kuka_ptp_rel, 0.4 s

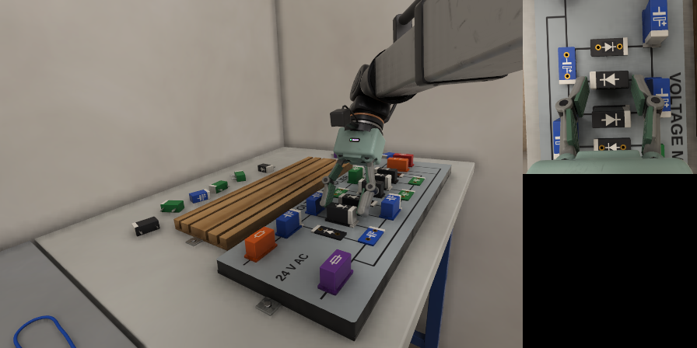R joints 54 79 135 135 21 -108 -142, 475 -448 46, 0 57 -82, 100 0 0, 54. Torso joints 702. Base. Camera 279 -12 256, 63 -72 -30, -77 -63 -9

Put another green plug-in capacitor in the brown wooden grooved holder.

PTP_REL {A1 -3.62, A2 5.39, A3 -5.4, A4 -5.4, A5 -1.83, A6 0.58, A7 0.71}
GRIP(56.9)
